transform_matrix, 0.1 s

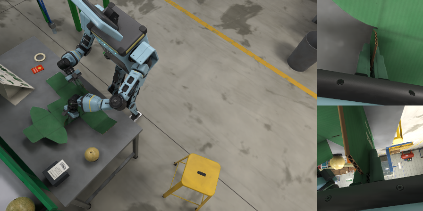R 378 -66 120, 1 80 -60, -100 1 0, 3. L 625 70 67, 51 -1 -86, -1 -100 0, 3. Base. Camera 772 908 1647, -40 -25 -88, -67 74 9
right matrix: -0.003 -1.000 0.005 0.378 -0.602 0.006 0.799 -0.066 -0.799 0.000 -0.602 0.120; gripper: 0.003
left matrix: 0.857 -0.008 0.515 0.625 -0.006 -1.000 -0.006 0.070 0.515 0.002 -0.857 0.067; gripper: 0.003
base: 0.000 0.000 0.000

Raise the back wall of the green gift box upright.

right matrix: -0.005 -1.000 0.003 0.379 -0.608 0.005 0.794 -0.065 -0.794 0.002 -0.608 0.118; gripper: 0.000
left matrix: 0.867 -0.011 0.497 0.590 -0.005 -1.000 -0.013 0.068 0.497 0.009 -0.867 0.099; gripper: 0.004
